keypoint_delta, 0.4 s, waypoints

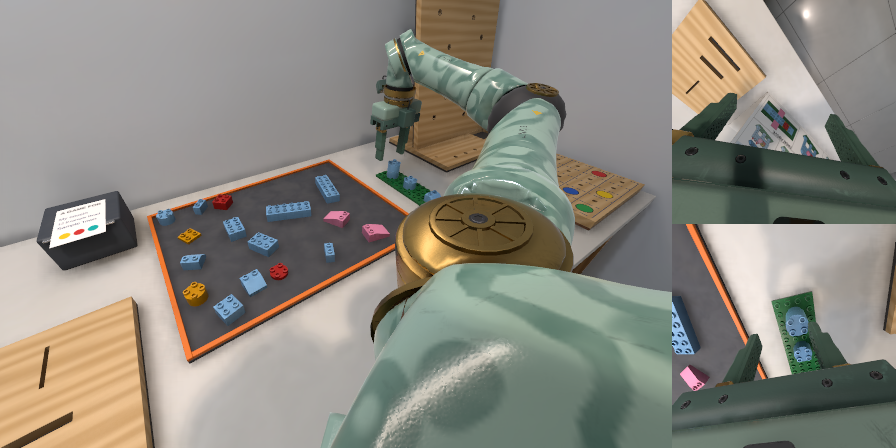R 137 308 660, -1 100 2, 84 0 54, 58. L -347 153 -94, 0 100 0, -29 0 -96, 110. Base. Head -73 39. Camera 389, 0 64 77, 100 0 0

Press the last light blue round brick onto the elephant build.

R345489443499500505504499497 L500500500 B500500500
